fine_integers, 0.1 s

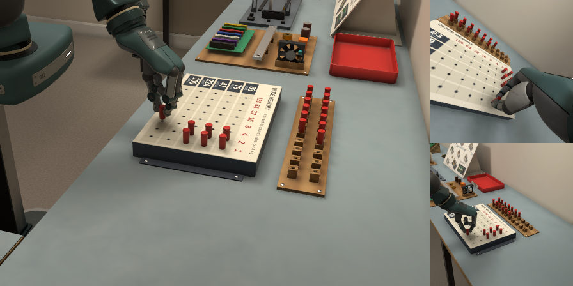R 445 -182 59, 0 0 -100, 89 -45 0, 0, tips 17 36 124, 16 56 125, 7 45 63. Camera 631 -936 447, -11 86 -51, 99 15 4
44515,-18175,5864,26765,16402,-44,0,1677,3609,12404,1603,5626,12518,657,4490,6264

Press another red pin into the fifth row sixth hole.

44503,-18172,5718,26770,16415,-44,0,1784,5407,11761,1956,3833,11780,649,4511,6332
